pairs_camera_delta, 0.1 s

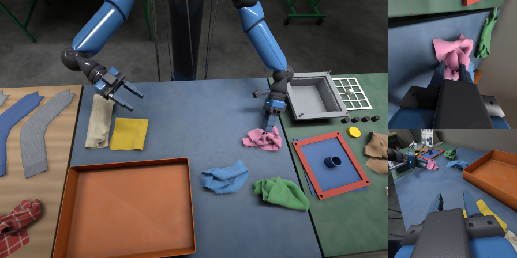R -206 -98 609, 79 57 22, -48 80 -37, 50. L 314 -4 750, -18 95 26, -7 25 -97, 36. Base. Camera 704, 6 -39 -92

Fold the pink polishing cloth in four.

R: position x=+0 y=+0 z=+0 rotation rx=+0.1 ry=-0.1 rz=+0.1 | L: position x=+0 y=+0 z=+0 grip=-10
